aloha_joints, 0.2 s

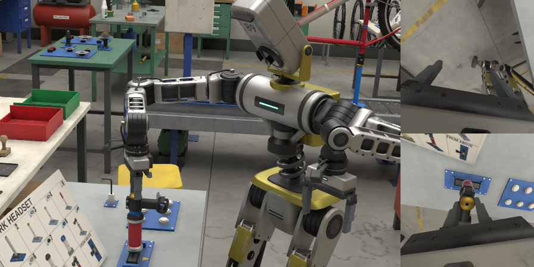R joints 84 38 -89 95 85 -88 -103, 470 -161 941, 0 0 -100, -35 -93 0, 34. L joints 136 94 -124 126 -85 102 -146, 300 380 1031, 0 0 -100, 0 -100 0, 110. Torso joints 436. Base. Camera 1401 1160 1662, -63 -71 -31, -76 65 5
[2.381, 1.642, -2.157, 2.207, -1.479, 1.780, -2.550, 1.00, 1.458, 0.666, -1.545, 1.654, 1.478, -1.532, -1.791, 0.31, 0.436, 0.000, 0.000, 0.000]

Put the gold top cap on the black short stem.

[2.381, 1.642, -2.157, 2.207, -1.479, 1.780, -2.550, 1.00, 1.458, 0.666, -1.545, 1.654, 1.478, -1.532, -1.791, 0.42, 0.436, 0.000, 0.000, 0.000]
